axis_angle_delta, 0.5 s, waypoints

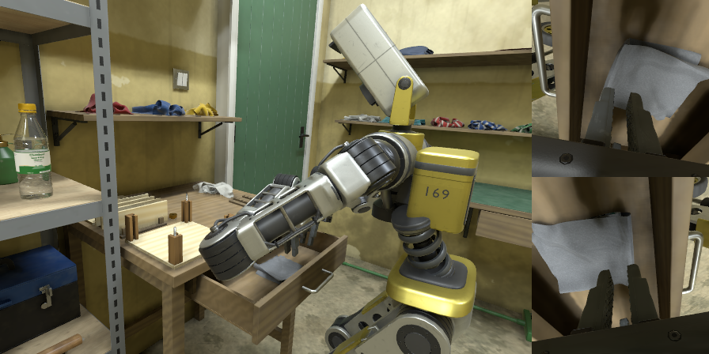R 268 -6 788, 0 31 -95, -100 -1 0, 16. L 268 87 789, 0 -25 -97, 100 0 0, 14. Base. Camera -130 791 1182, 57 -79 -22, -80 -59 6

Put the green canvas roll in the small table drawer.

right position: 1.1 -0.1 2.3
left position: 1.0 -0.1 2.3; rotation: 0.67 0.74 0.08 0.1
base: 0.0 0.0 0.0
